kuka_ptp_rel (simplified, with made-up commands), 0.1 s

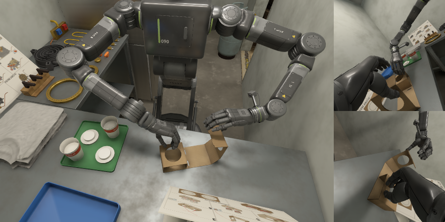R joints 78 28 -100 92 103 -33 -64, 451 30 71, 30 19 -93, -31 95 9, 15, tips 15 32 124, 21 62 126, 4 62 125, -13 63 122, -28 65 109. L joints 57 76 -82 105 -5 40 68, 396 204 158, 21 -64 -74, -22 70 -68, 82, tips 15 1 125, 21 -95 126, 4 -95 125, -12 -96 122, -27 -93 108. Torso joints 340. Base. Camera 851 85 763, -64 -10 -76, -15 99 0

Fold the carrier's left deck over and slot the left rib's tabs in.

R: GRIP(15.3)
L: PTP_REL {A1 0.02, A2 -0.12, A3 0.02, A4 0.06, A5 -0.07, A6 -0.18, A7 0.09}
L: GRIP(80.2)
L: SET_thumb({thumb_x -0.2, thumb_y -1.0, thumb_z 0.4})
